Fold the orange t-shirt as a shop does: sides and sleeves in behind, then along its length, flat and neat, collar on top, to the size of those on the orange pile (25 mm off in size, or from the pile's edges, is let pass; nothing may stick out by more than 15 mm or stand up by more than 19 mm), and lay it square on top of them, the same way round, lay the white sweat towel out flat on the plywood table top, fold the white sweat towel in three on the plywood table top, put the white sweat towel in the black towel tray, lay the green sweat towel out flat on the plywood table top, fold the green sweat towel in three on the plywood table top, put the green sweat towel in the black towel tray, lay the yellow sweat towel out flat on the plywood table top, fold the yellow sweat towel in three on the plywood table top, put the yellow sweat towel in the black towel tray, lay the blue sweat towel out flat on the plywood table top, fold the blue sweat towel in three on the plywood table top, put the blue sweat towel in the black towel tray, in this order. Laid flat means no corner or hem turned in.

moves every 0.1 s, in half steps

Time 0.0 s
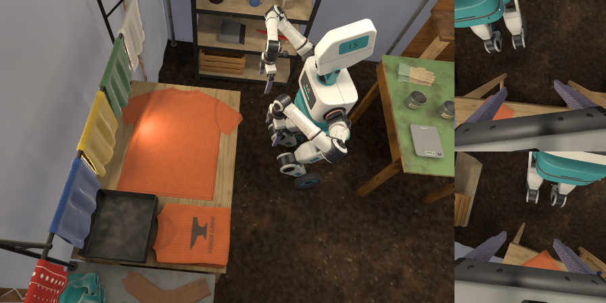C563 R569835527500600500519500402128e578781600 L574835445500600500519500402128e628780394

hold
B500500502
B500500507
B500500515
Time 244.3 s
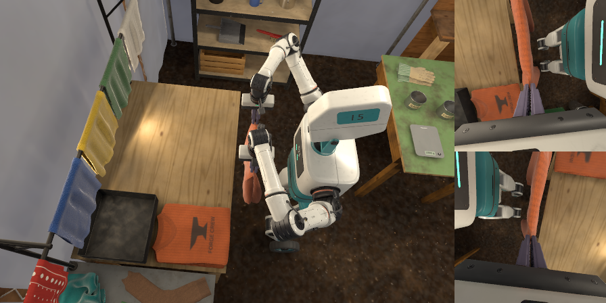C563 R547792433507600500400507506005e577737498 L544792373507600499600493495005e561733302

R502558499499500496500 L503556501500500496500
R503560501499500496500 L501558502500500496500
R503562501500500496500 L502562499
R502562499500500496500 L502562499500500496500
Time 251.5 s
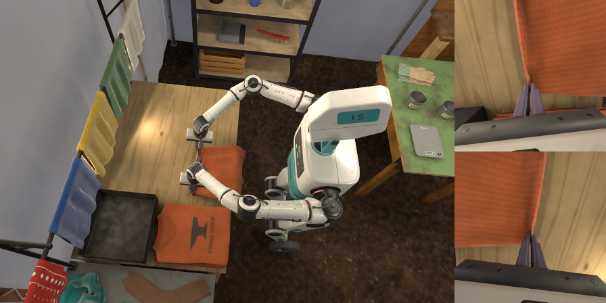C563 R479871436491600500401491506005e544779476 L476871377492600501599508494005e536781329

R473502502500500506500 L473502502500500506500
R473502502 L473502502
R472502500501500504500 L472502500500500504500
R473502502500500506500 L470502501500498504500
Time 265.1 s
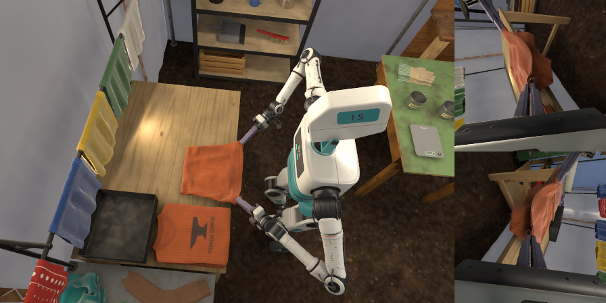C563 R538863445433543440467410471004e621785529 L533863365440543567528590468004e631829270

hold
R500500500502500499500
hold
hold
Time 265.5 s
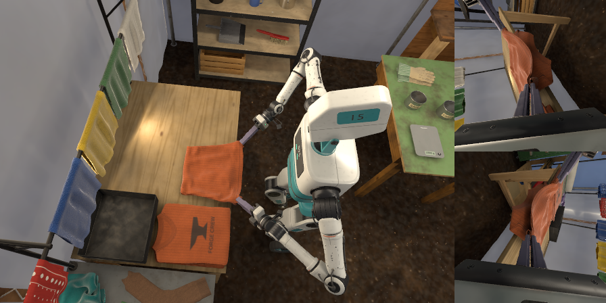C563 R538863444433544440467410471004e621785529 L533863365440543567528590468004e631829270

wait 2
Re496496501
hold
Re498498501
Re492494501 Le500504500
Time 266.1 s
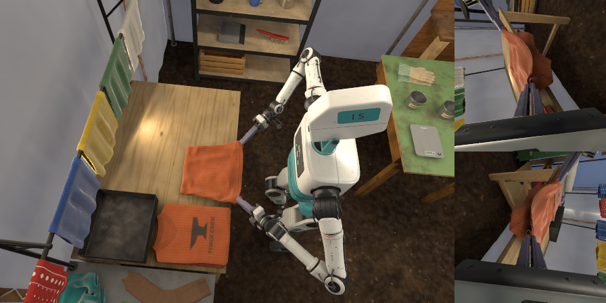C563 R538863444433544440467410471004e620784529 L533863365440543567528590468004e631828270

hold
hold
hold
R498498501e492494501 Le500502500
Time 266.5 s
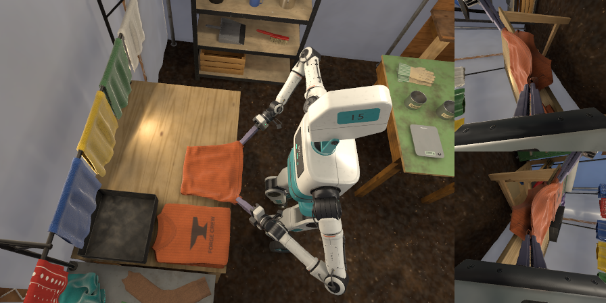C563 R538863444433544440467410471004e619784529 L533863365440543567528590468004e631828270

Re492494497
hold
hold
Re491496499 Le502500499
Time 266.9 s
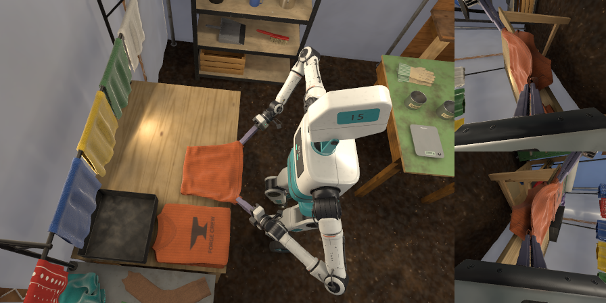C563 R538863445433544440467410471004e618783529 L533863365440543567528590468004e631829270

hold
hold
Re491496499
R501500502502498499500 L500500500499500498500
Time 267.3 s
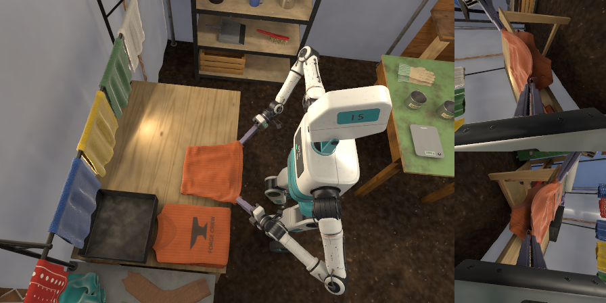C563 R538863445433544440467410471004e617782529 L533863365440543567528590468004e631829270

R500500500505494496500e487480501 L497498499496500495500
R496494501510492492500 L497494499493500494500
R498496501511490489500 L496494501493500494500
R494492500513488488500 L494492502493500494500
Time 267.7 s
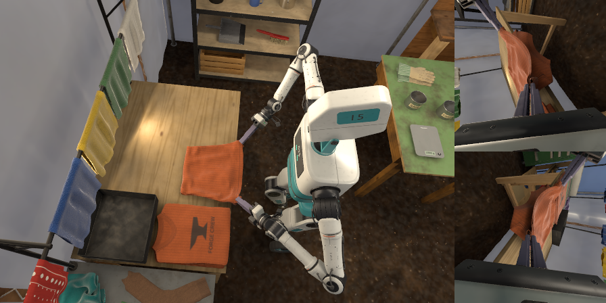C563 R538862445439551439464414464004e614777529 L533862365441548565532588464004e629830271

R490492502514486488500 L492490501493500492500
R488488503514486488500e479470496 L487488501493500492500
R487488501514484488500e476476495 L486488502493500492500
R486486502514488486500e479478496 L484486502490500491500
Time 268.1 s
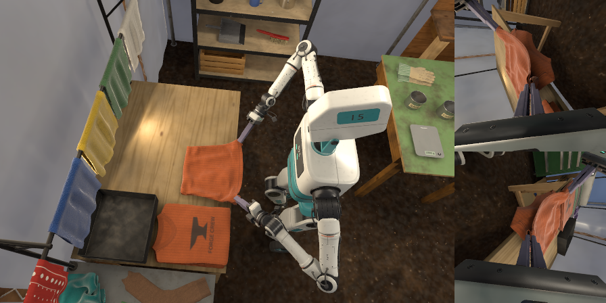C563 R536860445451562439461422451004e611772528 L530859365444554563537584460004e623833272

R482484503514500488500e473474492 L482482503489496489500
R477480501514508488500e476480495 L477480503488494487500
R467474503514516486500e480494497 L468478502486492486500
R457468506512522487500e468486491 L461474505485490484500
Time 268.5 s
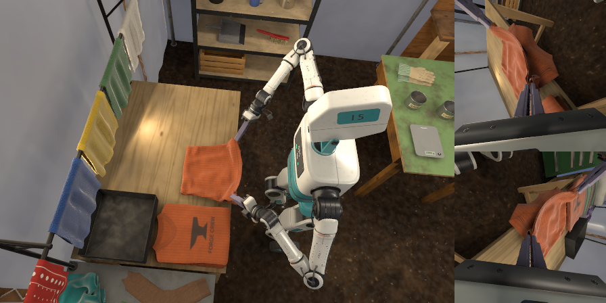C563 R530855445456573448452432445004e606768526 L525855365447565555545576454004e608839277

R451466507513524488500 L457472505484490483500
R448466506513522488500 L454472503484490483500
R450472505511522489500 L452474504485490484490
R452476504509520490500 L455478505486490486500
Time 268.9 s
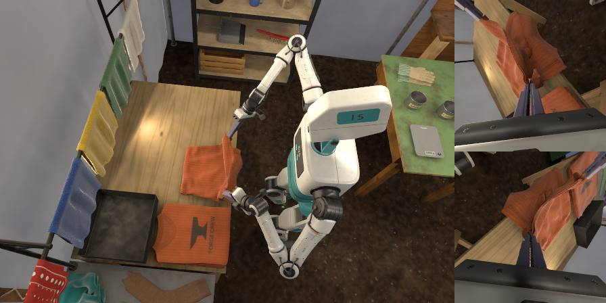C563 R520849447455582463437442448004e594757521 L515849367452577543558564450004e583840287

R455480505506516489500 L455480507488488487500e420486552
R455480505506514489500 L455482507491488489500e430482546
R455482507505514491500 L457482506491490489500e433468531
R457484506505514491500 L457484506491490489500e435454520
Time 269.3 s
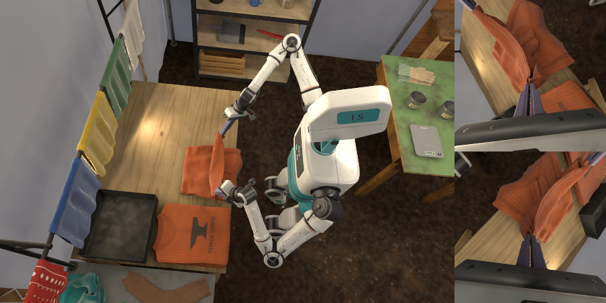C563 R510844448458587473427450453004e584749512 L506845368457584533568554450004e567835296

R457486506505514491500 L457486506493490488500e441450515
R459488506506514493500 L459488506494490490500e450450514
R462488507504512494500 L462488507494490490500e454452514
R464490506503512492500 L464490506492492490500e458452515
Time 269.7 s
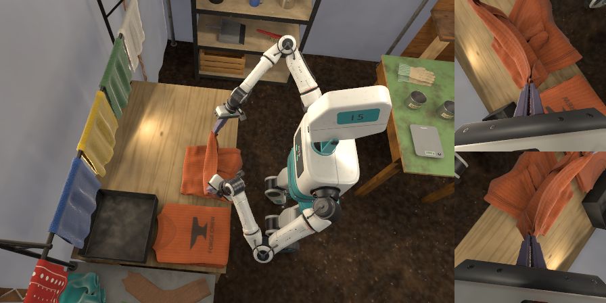C563 R501842449461590480420456459004e577745506 L497842369462589525576545453004e555824299

R465492505503510492500 L465492505494492491500e466454512
R467494505504510494500 L467494505495492493500e471458514
R472496505505510496500 L472496505495494493500
R476498505503508497500 L476496505496496495500
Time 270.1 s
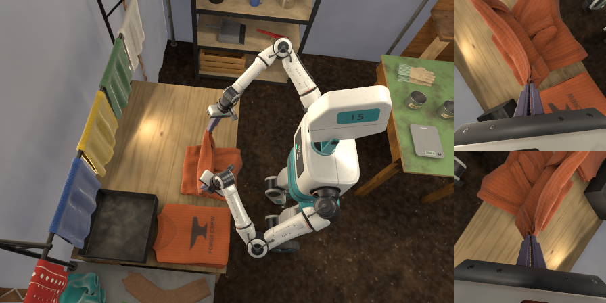C563 R494840450464592486415462464004e572744500 L490841371467592519581538455004e548815303

L488498503499498496500
hold
hold
R500498500 L500500500
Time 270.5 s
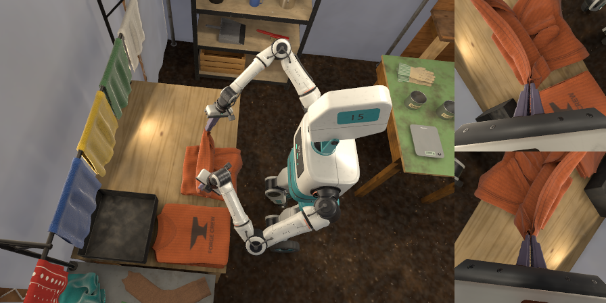C563 R492840451465593486414462465004e571744500 L488841371468593518582537456004e547814305

hold
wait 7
L500498500
Re503508501 Le494504502
R501498502e505514502 Le493508503
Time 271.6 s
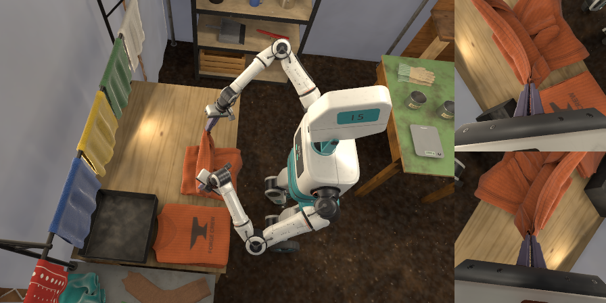C563 R492840450465593486414462465004e571745500 L488841371468593518582537456004e547814305

Re508518503 Le493510505
Re507518501 Le491510506
Re509522501 Le490514506
Re509526501 Le490516506
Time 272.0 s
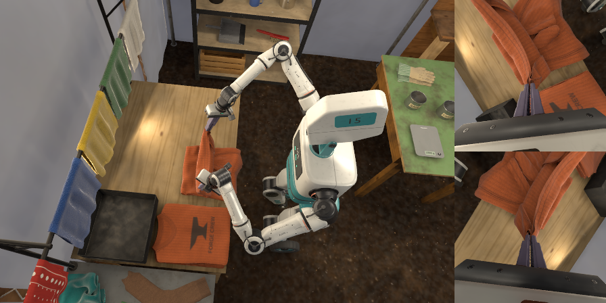C563 R492840451465593486414462465004e573749500 L488841371468593518582537456004e545817305

Re509528501 L500498500e489516509
Re511528500 Le489516509
Re510530498 Le489516509
Re508532499 Le489516509
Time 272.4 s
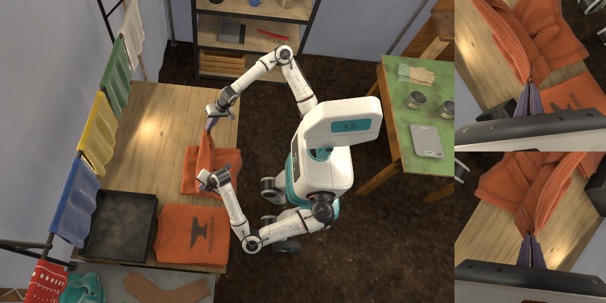C563 R492840451465593486414462466004e575755501 L488841371468593518582537456004e543821307

Re508532499 Le489514509
Re507530497 Le489514509
Re509528494 Le491516510
Re507530495 Le491516510
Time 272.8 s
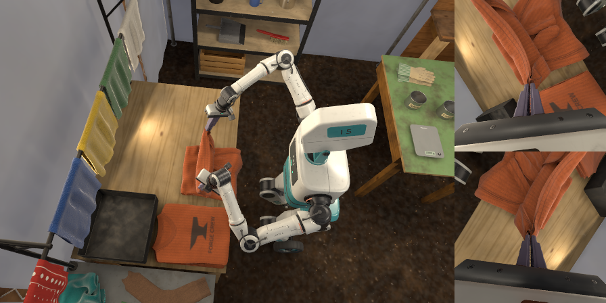C563 R492840451465593486414462465004e578762500 L488840371468593518582537456004e541825309

Re505532496 Le491514510
R500500500e505532496 Le491514510
Re505526496 Le493512509
R500502500e502522495 L500502500e494508507
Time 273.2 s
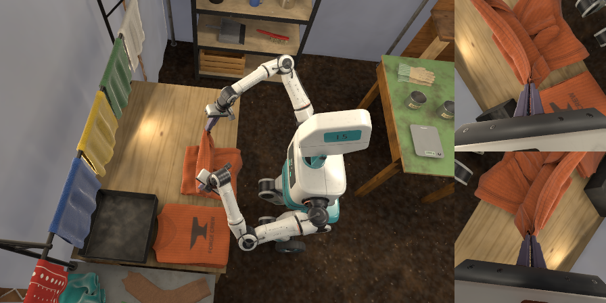C563 R492840451465593486414462465004e579769500 L488840371468593518582537456004e539828311

Re500516496 Le498506505
hold
Re499508498 Le499504503
hold
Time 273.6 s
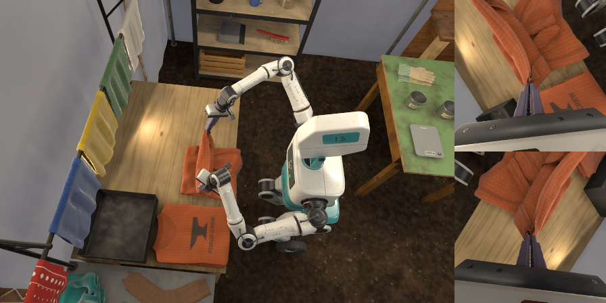C563 R492840451465593486414462465004e580771499 L488840371468593518582537456004e539829312

R500502500
hold
hold
hold
R501502502 B503500501
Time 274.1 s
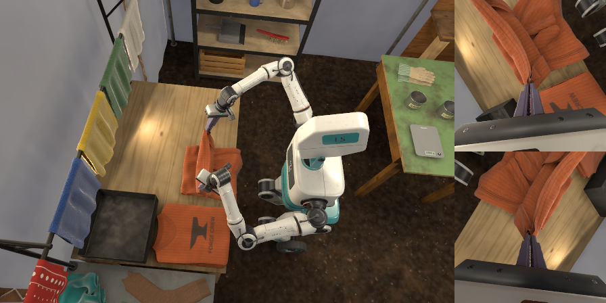C563 R492840451465593486414462465004e580772499 L488841371468593518582537456004e539829312

B513500501
L498502501 B527500500
R496504500501500497500 B541500500
B551500501
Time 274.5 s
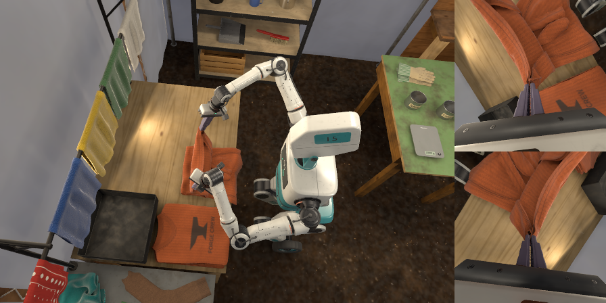C563 R482840451465593486414462465004e569772500 L478840371467593518582537456004e528829312

B558500501
B559500500
B556500500
B549500501
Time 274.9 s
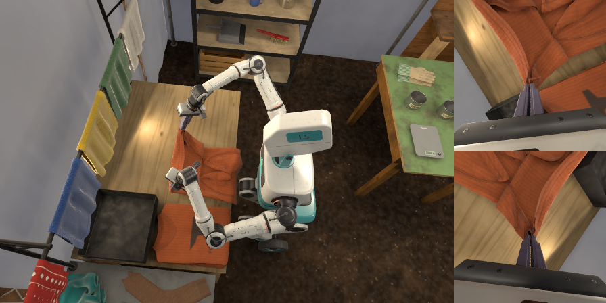C563 R457840451466593487414463465004e544772500 L452841372468593518582537456004e503829313

B538500501
B524500500
B509500500
hold
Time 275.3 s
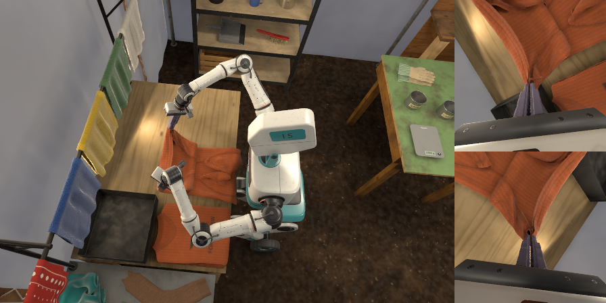C563 R444840452466593486414463465004e531772500 L440841372468593518582537456004e492829313

hold
hold
hold
hold
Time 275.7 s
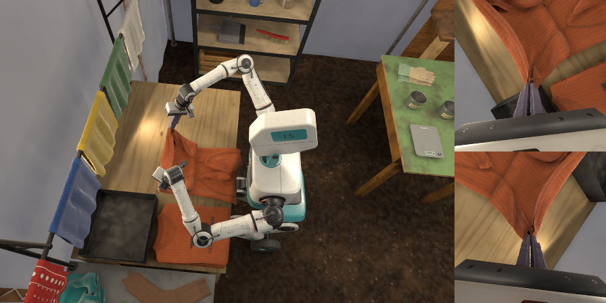C563 R445840452465593486414463465004e532772500 L441841372468593518582537456004e492829313

hold
hold
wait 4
R494504502497504499500 L494504502501494497500
R488510507495510498500e489514504 L487508505505488496500e500492500
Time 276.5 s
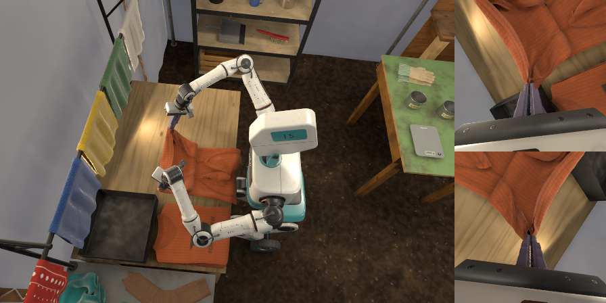C563 R444841452466593486413463467004e532772500 L440841372468593518584536459004e492829313

R483514511494512496500e486520508 L483512507506486493500e500486494
R481516512492514497500e485520506 L481514507508484493500e500484494
R480516510492516497500e486516502 L480514508508482493500e500484496
R480518510491518495500 L480518508508480493500e500486496
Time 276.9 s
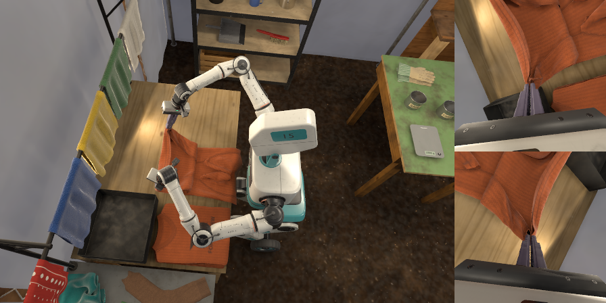C563 R440844454467593484409464479004e529776502 L436844374471594519590533472004e492826312

R479520513491518495500 L480520508510478492500e499488498
R477522513490518496500 L477522507510476492500e499486498
R478524511490520496500 L477522507511476489500e500490500
R478526511490520496500 L478522509511476489500e500496504
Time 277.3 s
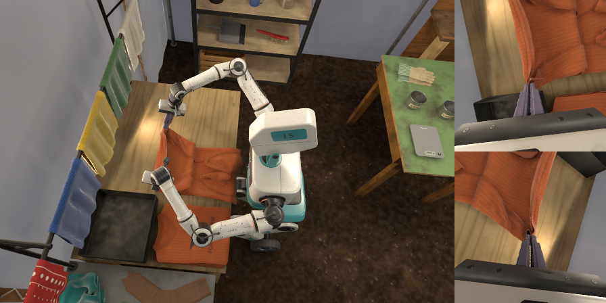C563 R436849457468593482406467495004e525778501 L431849376475594521596528490004e492823312

R478528511490520496500 L480526508510478492500e497506510
R481528512489520494500 L480528508508478493500
R480526510491520493500 L481530507506480493500
R482530509491520495500 L481528507507484495500
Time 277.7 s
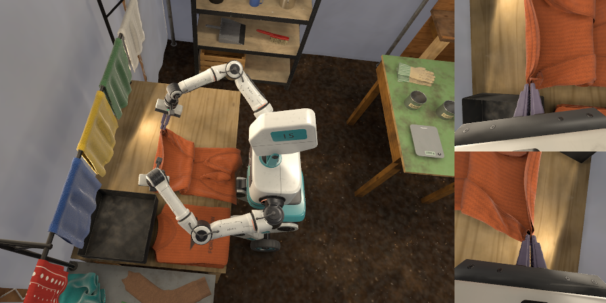C563 R431855459470593480405472511004e522782500 L427855378477595523597522506004e491824315

R484530509491520495500 L483530507507484495500
R484528509491520495500 L485530506505484496500
R485528506491518495500 L487528505505486496500
R487528505491516495500 L486526503505486496500
